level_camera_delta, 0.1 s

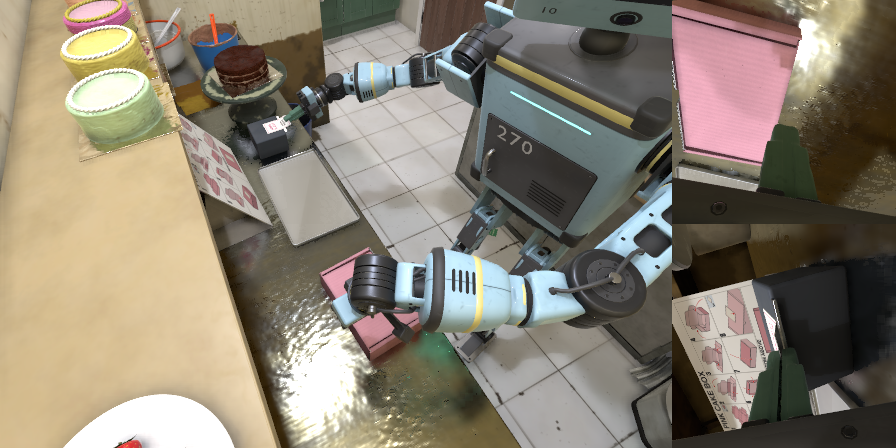R -218 779 1072, -85 29 -44, 26 96 13, 0. L 4 686 298, -13 97 20, -86 -1 -51, 0. Base. Camera 1682, -5 79 61, 100 6 0

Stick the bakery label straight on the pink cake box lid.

R501503501501500499499 L500500500500500500501 B500500500
